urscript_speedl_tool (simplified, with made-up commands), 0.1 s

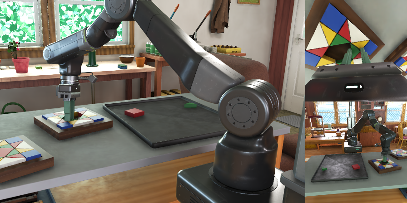R -295 369 1099, -1 98 -21, -7 -21 -97, 28. Base. Camera 1278, 1 26 96, 100 -2 0

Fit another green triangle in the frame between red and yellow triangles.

speedl(in_tool([0.006, 0.005, 0.005, 0.00, 0.00, 0.00]), a=5)
rq_move(156)
set_base([0.000, 0.000, 0.00])
